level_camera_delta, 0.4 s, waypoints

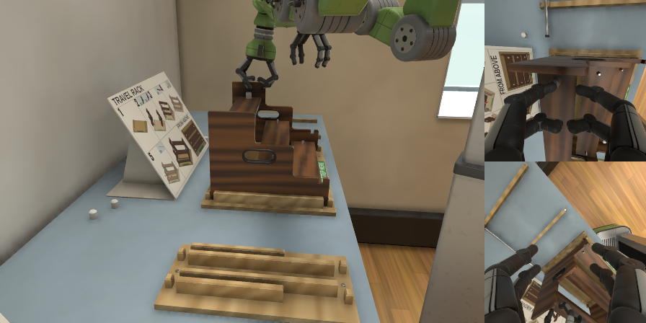R 229 162 1293, 0 100 0, 65 0 -76, 82, tips 18 -49 146, 18 49 147, -18 49 147, -18 -49 147. L 41 226 1161, -14 99 1, 98 14 -12, 25, tips 18 21 137, 18 -20 146, -18 -11 109, -18 11 108. Base. Camera 458, 0 38 93, 100 0 0

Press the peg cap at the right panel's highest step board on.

R500500500500500500501t500499500i500500500m500500500r500499500 L500512500500500500501t500500500i500500500m500499500r500500500 B500500500
